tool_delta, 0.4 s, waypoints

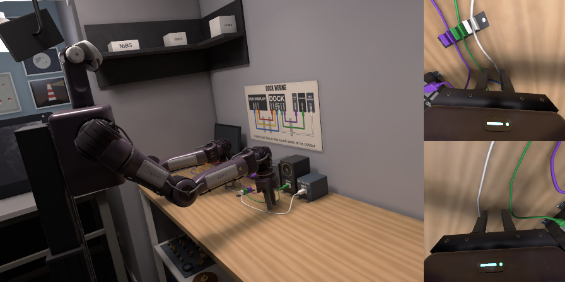R 159 534 1075, 8 100 -5, 52 0 86, 32. L 6 533 1337, 1 100 8, -100 2 -3, 26. Base. Camera 554, -3 22 98, 99 15 0

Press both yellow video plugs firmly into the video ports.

R500502446499500493500 L497505445501500508500 B500500500
